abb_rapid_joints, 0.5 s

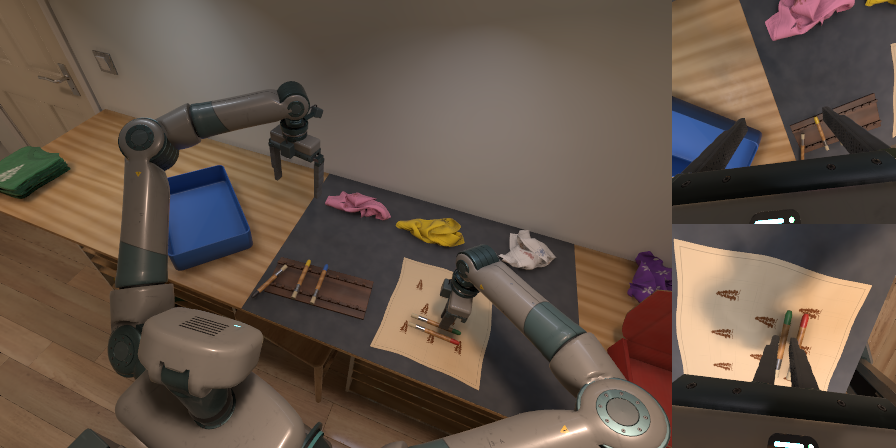R joints 127 47 -122 110 -68 78 -47, 555 -280 945, 0 0 -100, -98 -20 0, 18. L joints 132 34 -113 82 123 -97 44, 619 241 1127, 0 0 -100, 0 -100 0, 128. Torso joints 573. Base. Camera -1 -242 1820, 59 33 -74, 52 -85 3
T_ROB_R: MoveAbsJ [126.7,46.7,-122.3,110.2,-68.3,78.3,-47.2], vmax, fine, tool0;
T_ROB_R: g_MoveTo 17.9;
T_ROB_L: MoveAbsJ [132.0,33.5,-112.9,82.3,123.3,-97.2,43.8], vmax, fine, tool0;
T_ROB_L: g_MoveTo 128.0;
Set_torso [572.5];
Set_base [0.0,0.0,0.0];

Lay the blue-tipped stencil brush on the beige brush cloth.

T_ROB_R: MoveAbsJ [125.1,41.0,-117.8,112.3,-67.0,77.8,-59.5], vmax, fine, tool0;
T_ROB_R: g_MoveTo 20.9;
T_ROB_L: MoveAbsJ [132.0,33.5,-112.9,82.2,123.3,-97.2,43.8], vmax, fine, tool0;
